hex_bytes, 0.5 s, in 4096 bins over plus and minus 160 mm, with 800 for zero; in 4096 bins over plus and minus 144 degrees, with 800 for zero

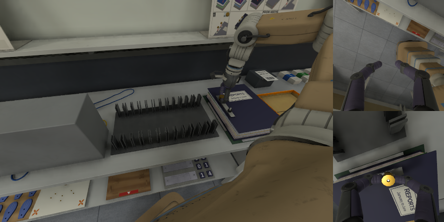R 275 409 478, -1 100 0, 18 0 98, 20, tips 0 -19 129, 0 17 130. L -502 257 -92, 0 100 0, 80 0 60, 30, tips 0 24 146, 0 -23 147. Base. Head -37 46. Camera 480, 0 72 69, 100 0 0

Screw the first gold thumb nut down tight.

8077F98067FD80069BCDC80077282E8008DD8548027FC802800800800C27800800800800800800800800800800800
